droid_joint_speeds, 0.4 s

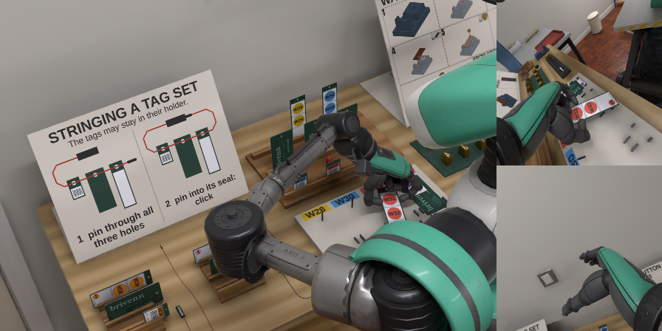R joints 95 83 -41 140 -128 75 -58, 457 -237 1324, 80 49 -34, 59 -75 31, 96, tips 15 -12 123, 21 106 124, 4 106 125, -13 107 122, -28 104 102. L joints 87 14 -91 97 109 -66 -48, 312 -122 888, -8 8 -99, 59 81 2, 20, tips 17 -22 106, 17 -70 108, 6 -44 67, -10 -42 60, -21 -40 55. Torso joints 237. Camera -266 766 1995, 54 -49 -69, -71 -70 -7

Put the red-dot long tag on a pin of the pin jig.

[0.00, 0.00, 0.00, 0.00, 0.00, 0.00, 0.00, 0.00, 0.000, 0.000, 0.000, 0.000, 0.000, 0.000, 0.000, 0.000, 0.000, 0.000, 0.000, 0.000, 0.000, 0.000, 0.000, 0.06, 0.10, -0.03, 0.23, -0.27, 0.34, 0.68, 0.82, 0.000, 0.000, 0.000, 0.000, 0.000, 0.000, 0.000, 0.000, 0.000, 0.000, 0.000, 0.000, 0.000, 0.000, 0.000, 0.000]
